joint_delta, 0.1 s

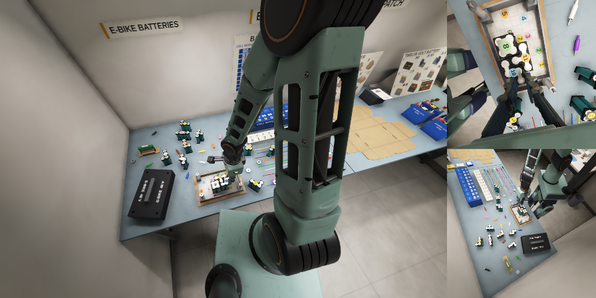R joints -18 28 12 143 -33 10 -50, 282 140 86, 1 1 -100, 93 36 1, 19. Torso joints 449. Base. Camera -9 143 753, 56 6 -83, 10 -99 0

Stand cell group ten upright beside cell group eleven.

R479515477498491483510490
